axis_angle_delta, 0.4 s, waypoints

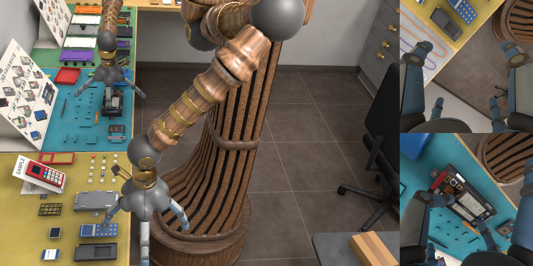R 422 -122 870, 0 0 -100, -1 100 0, 80, tips 0 -50 178, 146 0 157, 0 50 178, -146 0 157. L 262 687 1020, 0 0 -100, 0 -100 0, 195, tips 0 110 179, 110 0 179, 0 -110 179, -110 0 179. Base. Camera 255 1367 1937, -13 -76 -64, -99 9 9

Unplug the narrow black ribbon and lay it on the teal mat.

right position: 0.0 0.0 -0.1; rotation: -0.45 0.51 -0.74 0.3; gripper: 5.9; thumb: 0.0 0.8 0.1; index: 0.0 0.0 0.0; middle: 0.0 -0.7 0.1; ring: 0.0 0.0 0.0
left position: 0.0 0.0 0.0; rotation: 0.88 0.15 0.46 0.1
base: 0.0 0.0 0.0
